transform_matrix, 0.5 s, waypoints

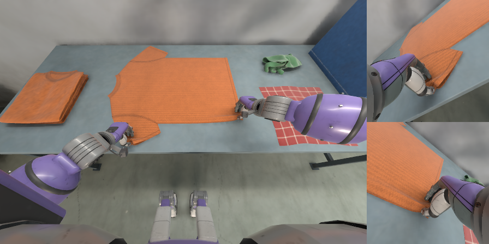R 456 -268 816, 0 0 -100, 100 0 0, 24, tips 15 26 125, 21 64 126, 4 66 125, -12 68 122. L 326 235 816, 0 0 -100, -100 -1 0, 26, tips 15 -24 125, 21 -64 126, 4 -67 125, -12 -68 122. Base. Head 0 62. Camera 139 0 1322, 47 0 -88, 0 -100 0
right matrix: -0.002 1.000 0.004 0.456 1.000 0.002 0.003 -0.268 0.003 0.004 -1.000 0.816; gripper: 0.024; thumb: 0.015 0.026 0.125; index: 0.021 0.064 0.126; middle: 0.004 0.066 0.125; ring: -0.012 0.068 0.122
left matrix: 0.009 -1.000 0.001 0.326 -1.000 -0.009 -0.001 0.235 0.001 -0.001 -1.000 0.816; gripper: 0.026; thumb: 0.015 -0.024 0.125; index: 0.021 -0.064 0.126; middle: 0.004 -0.067 0.125; ring: -0.012 -0.068 0.122
base: 0.000 0.000 0.000
head: -0.001 1.083

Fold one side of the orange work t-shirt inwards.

right matrix: -0.001 1.000 -0.002 0.457 1.000 0.001 0.001 -0.268 0.001 -0.002 -1.000 0.813; gripper: 0.005; thumb: 0.015 0.036 0.124; index: 0.021 0.052 0.125; middle: 0.004 0.056 0.125; ring: -0.012 0.058 0.122
left matrix: 0.008 -1.000 -0.007 0.329 -1.000 -0.008 0.000 0.235 0.000 0.007 -1.000 0.813; gripper: 0.007; thumb: 0.015 -0.034 0.125; index: 0.021 -0.052 0.126; middle: 0.004 -0.057 0.126; ring: -0.012 -0.058 0.122
head: 0.000 1.082
